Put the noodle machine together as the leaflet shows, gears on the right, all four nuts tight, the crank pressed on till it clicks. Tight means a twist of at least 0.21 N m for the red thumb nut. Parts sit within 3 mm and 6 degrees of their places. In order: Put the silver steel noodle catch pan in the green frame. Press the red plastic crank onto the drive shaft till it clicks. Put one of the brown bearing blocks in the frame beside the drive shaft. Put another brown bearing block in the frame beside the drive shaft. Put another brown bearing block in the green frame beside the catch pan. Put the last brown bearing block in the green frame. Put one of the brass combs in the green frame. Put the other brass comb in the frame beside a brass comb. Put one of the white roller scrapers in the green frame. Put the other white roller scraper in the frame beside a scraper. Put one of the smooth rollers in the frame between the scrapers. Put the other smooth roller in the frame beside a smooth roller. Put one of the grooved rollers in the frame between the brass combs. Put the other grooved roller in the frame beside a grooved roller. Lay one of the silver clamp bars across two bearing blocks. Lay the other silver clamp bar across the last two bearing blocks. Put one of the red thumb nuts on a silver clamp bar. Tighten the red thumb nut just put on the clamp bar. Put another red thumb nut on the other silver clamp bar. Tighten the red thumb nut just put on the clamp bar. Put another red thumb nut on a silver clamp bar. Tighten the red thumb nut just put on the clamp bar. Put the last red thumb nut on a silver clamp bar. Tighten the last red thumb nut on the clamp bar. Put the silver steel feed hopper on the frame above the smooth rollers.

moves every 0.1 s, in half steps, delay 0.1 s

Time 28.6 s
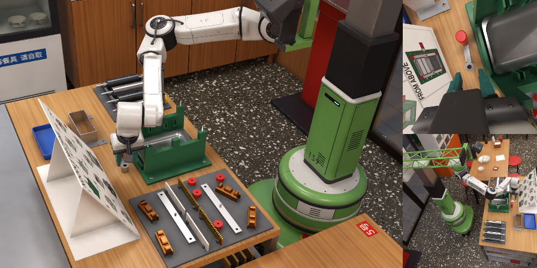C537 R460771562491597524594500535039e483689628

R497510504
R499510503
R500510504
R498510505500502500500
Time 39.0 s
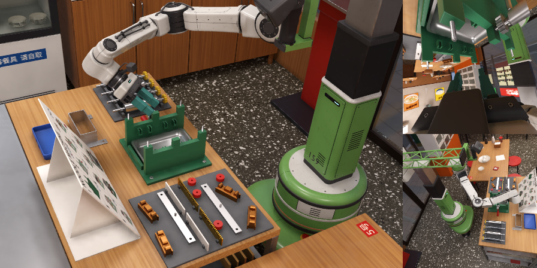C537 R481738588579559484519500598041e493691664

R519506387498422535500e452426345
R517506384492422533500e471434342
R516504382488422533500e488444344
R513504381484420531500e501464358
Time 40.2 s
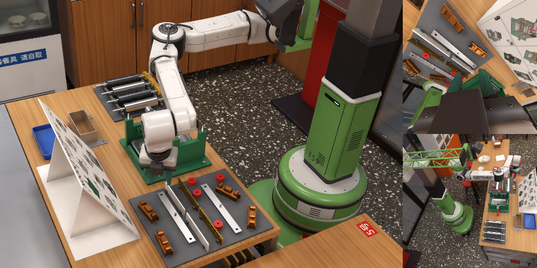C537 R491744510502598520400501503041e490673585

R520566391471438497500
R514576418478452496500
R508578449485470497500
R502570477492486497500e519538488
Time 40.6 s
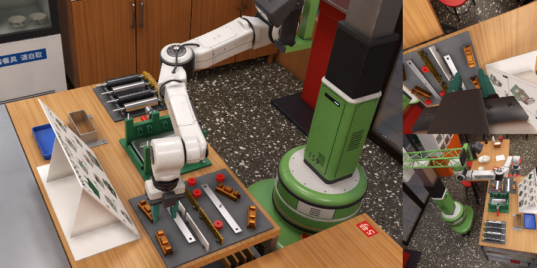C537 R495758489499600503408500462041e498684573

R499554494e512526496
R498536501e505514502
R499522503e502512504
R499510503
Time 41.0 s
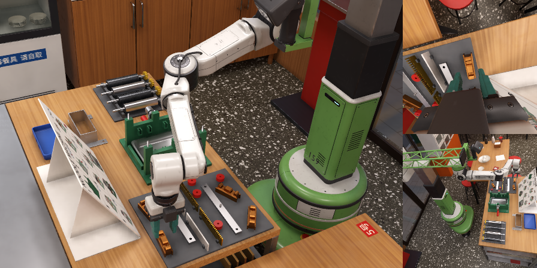C537 R495768487500600501409500458041e501690570

hold
R498500501
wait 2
R500516500
R499532498
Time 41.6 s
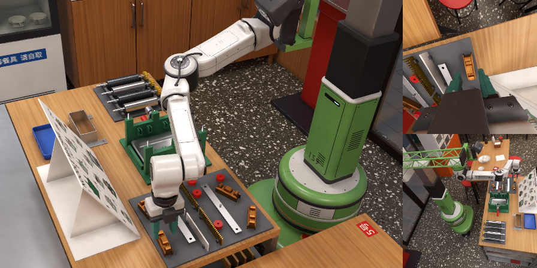C537 R495769487500600501409500458041e501691570

R501546497497502499500
R500546500
R501540502500500500500
R500528500
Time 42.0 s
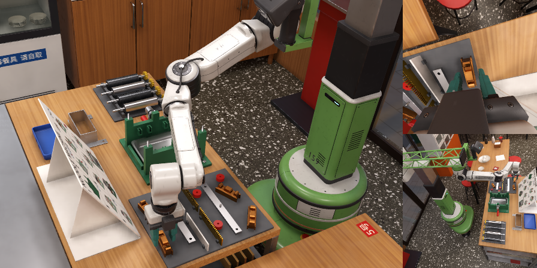C537 R495777487500600499409500459041e503696570

R502514499
hold
hold
hold
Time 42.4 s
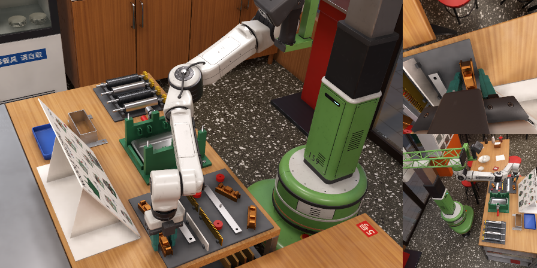C537 R495781487500600500409500459041e505698569

R500500500500500500460
hold
hold
hold
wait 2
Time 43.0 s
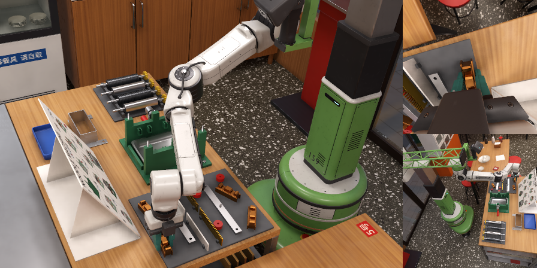C537 R495781487500600500409500459025e505698569

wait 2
R500496500
R500480500
R498456501e484472508
R497424504e474454515
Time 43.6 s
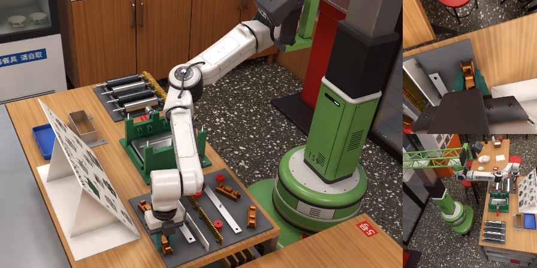C537 R495781487500600500409500459025e504698569

R497398508500502500500e468446521
R496382522500508500500e459438539
R491382543500516500500e452434551
R485390566500526500500e448442574
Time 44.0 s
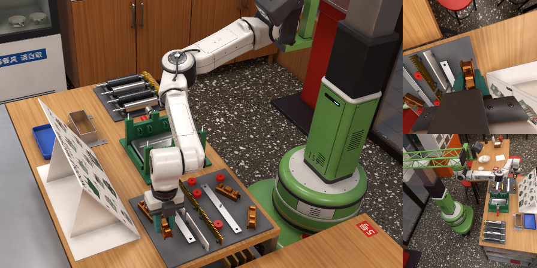C537 R495764488500600500408500460025e498687574

R482406588501532497500e448454592
R475426605501538497500e451464606
R473444617502544499500e456468617
R474460624502546499500e465476624
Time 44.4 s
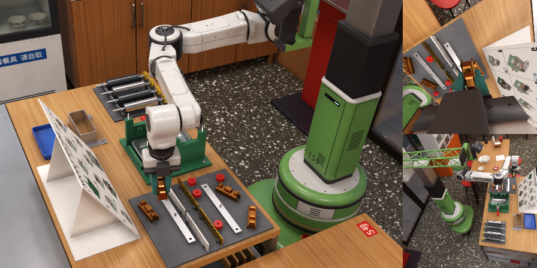C537 R491742506500600499402500482025e487677592

R473472626502548499500e474486625
R471482627502548499500e483490630
R470490630502548499500e492492630
R471496632502548499500e502498631
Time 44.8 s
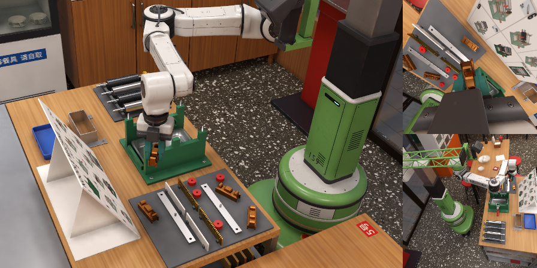C537 R486736528500600499401500512025e481673618

R470496630500548500500e512500629
R472502629500548500500e521502624
R472506629500548500500e530500624
R472508629502548499500
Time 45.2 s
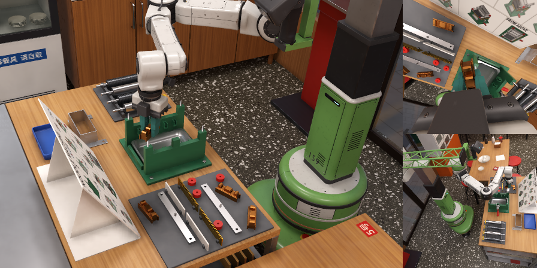C537 R479736559499600499413500549025e484673645

R471510627502548499500
R473518622500546500500
R474528617500544500500e556516595
R479536596500536500500e548518572
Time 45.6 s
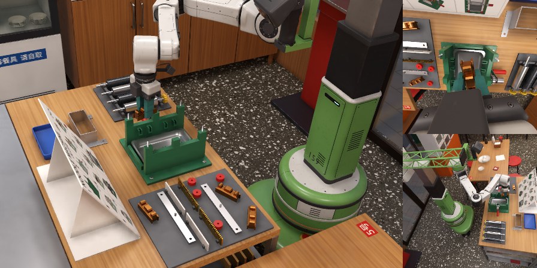C537 R473738586499600500435500576025e493675670

R485542571500526500500e536520549
R491542540500514500500e520520526
R496530518500506500500e510516511
R498520505
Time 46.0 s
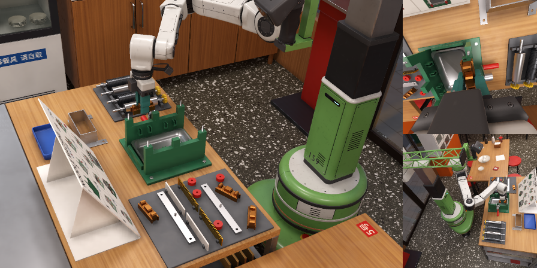C537 R470747601500600499451500587025e501680681

R501512502
R500506500
R500500500
hold
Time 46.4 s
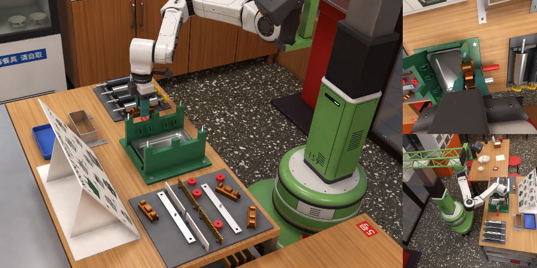C537 R470751602500600499452500588025e502682682

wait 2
R502498499
R502502499502502499500
R502506499
R499504498
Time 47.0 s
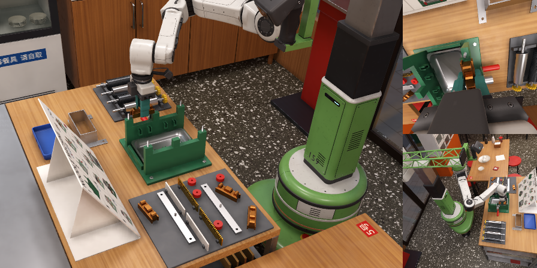C537 R470751602500600500452500588025e502682682

R499502498
R502500499
R503500501
R503498505
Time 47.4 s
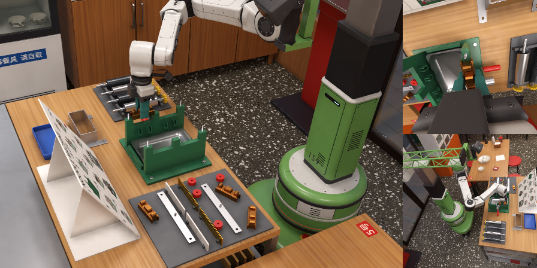C537 R470752602500600500452500588025e502683681

R500500504
R496500502
hold
R498500496
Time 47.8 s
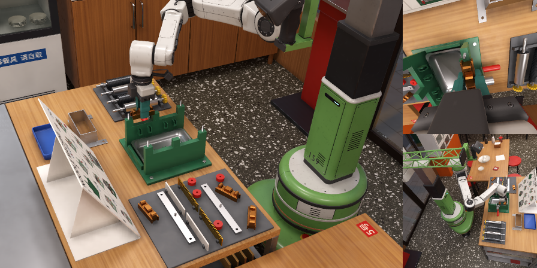C537 R470752602500600500452500588025e502683681

R503500496
R506500499
R505502502
R501506502
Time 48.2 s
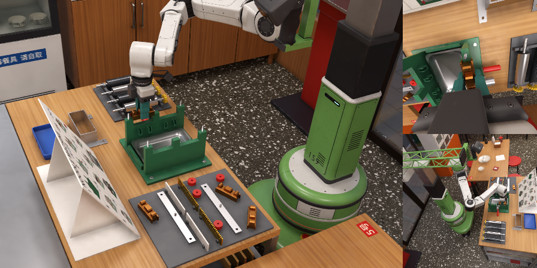C537 R470753602500600500452500588025e502683681

R499510503
R501510502
R500508500
R500508500
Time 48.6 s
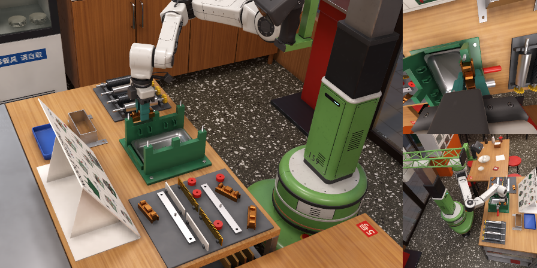C537 R470755602500600500452500588025e502684681

R500508500
R500508500
R500508500
R500508500
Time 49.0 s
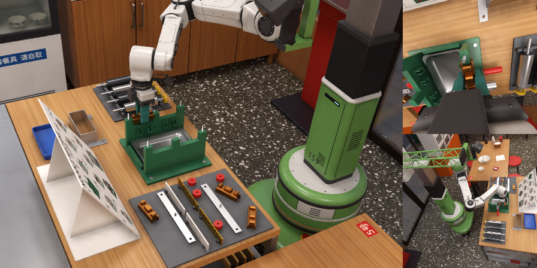C537 R470757602500600500453500588025e502686681

R500508500
R502508499
R502506499
R500502500
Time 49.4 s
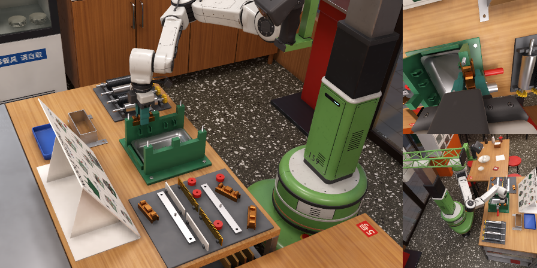C537 R470759602500600500452500588025e502687680

hold
hold
R501500502502500499514
R501500502502500499511
hold
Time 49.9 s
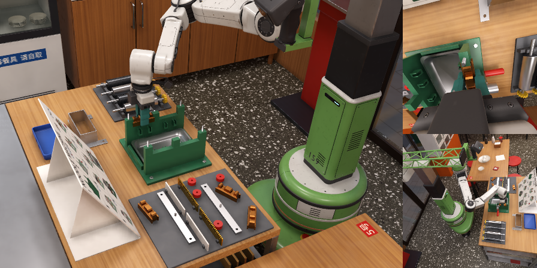C537 R470760602500600500452500588025e502688680

R500500500500500500500
hold
hold
R502492499
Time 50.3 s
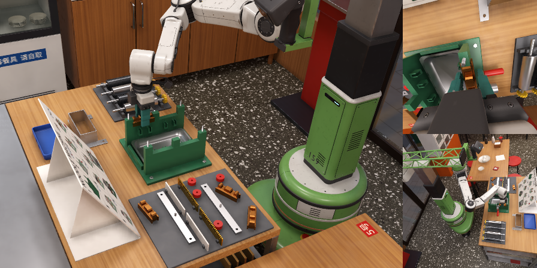C537 R470760602500600501452500588036e502688680

R502476499
R500458500500504500500e496468505
R500442500500512500500
R500436500500532500500
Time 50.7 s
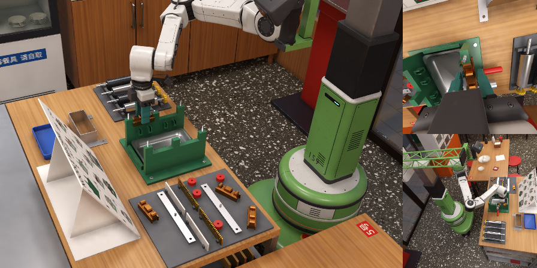C537 R470757602500600500453500588036e502685681

R500442500500556500500
R500452500500572500500
R500456500500578500500e501486502
R500462500500570500500e498480501
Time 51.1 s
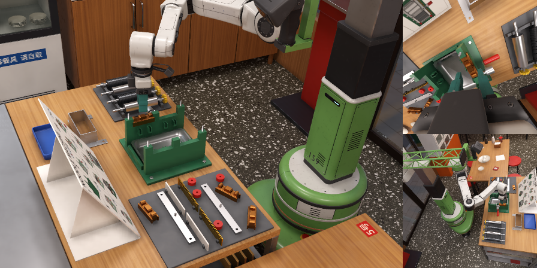C537 R470743602500600500487500599036e502680682

R500472500500554500500
R502484499500532500500
R500490500500514500500
R500498500
